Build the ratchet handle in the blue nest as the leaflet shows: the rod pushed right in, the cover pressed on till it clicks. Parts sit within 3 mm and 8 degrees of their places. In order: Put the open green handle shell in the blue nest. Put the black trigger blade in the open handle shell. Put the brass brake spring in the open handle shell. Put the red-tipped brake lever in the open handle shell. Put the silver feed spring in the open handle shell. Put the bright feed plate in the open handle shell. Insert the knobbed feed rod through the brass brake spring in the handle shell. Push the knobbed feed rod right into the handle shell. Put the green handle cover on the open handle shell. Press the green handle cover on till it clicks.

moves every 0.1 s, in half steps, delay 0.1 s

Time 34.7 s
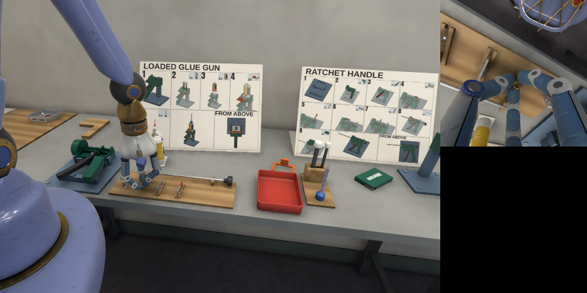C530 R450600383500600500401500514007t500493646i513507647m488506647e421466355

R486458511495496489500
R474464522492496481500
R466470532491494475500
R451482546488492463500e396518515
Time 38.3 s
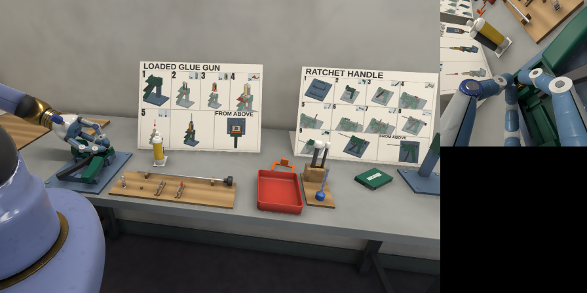C530 R410596419589544490455587479011t500490646i515507646m486505646e350518362

Rt500497500i501501500m498502500
Rt500495500i499500500m500502500
Ri498500500m502501501
hold
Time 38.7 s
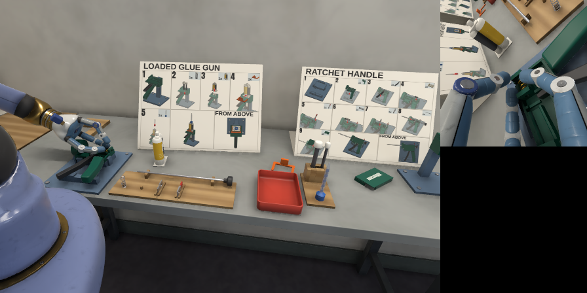C530 R410596419589544490455587479017t500485646i515508646m485507646e350518362

Rm501501500
Rt500500501
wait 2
R510480489506502506500
R522462476510506512500m501500500
R543468453520510523500
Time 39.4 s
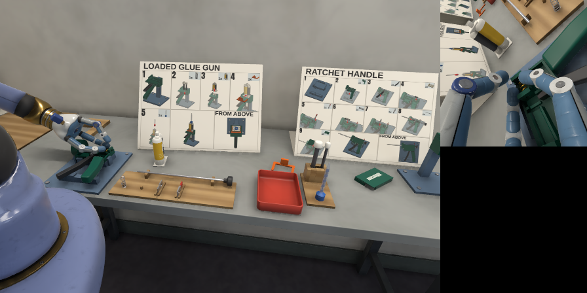C530 R412593418588547490452586482017t500484647i514508646m485508646e351512360

R563486435528514532500e526408459
R574496423531516537500
R576500422533518536500
R580500424532520539500
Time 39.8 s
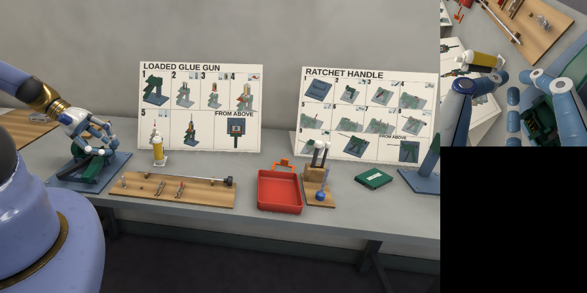C530 R426591404573568493432573505016t500484647i514508646m486508646e360491352

R584500431533520540500
R592500440532520541500
R593500449529522541500
R584500467523520535500e646440501
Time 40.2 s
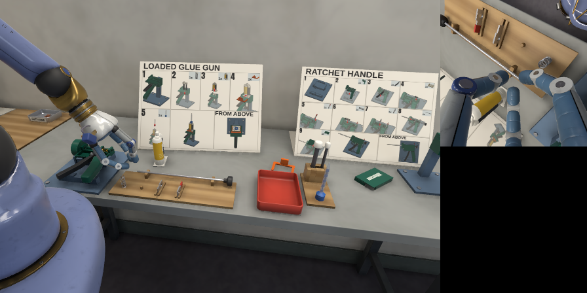C530 R444592390547588503416544531016t500484647i514508646m486508646e387470350

R576500482518518531500e635458496
R571500488516516528500e628472488
R566500491515514526500e616482484
R561502494514514525500e601492487
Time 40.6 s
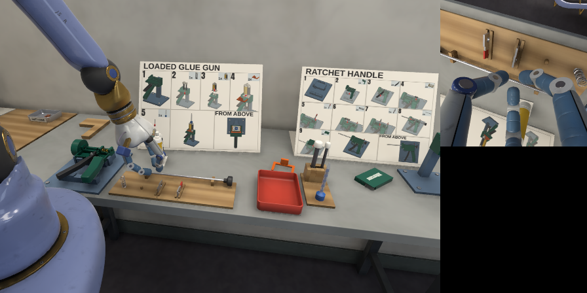C530 R460593386526596511414518547016t500484647i514508646m486508646e415464349

R562504496512516526500e591500489
R557508496512514526500e584508493
R544518495512514526500e583512499
R531520497510512520500e568514501
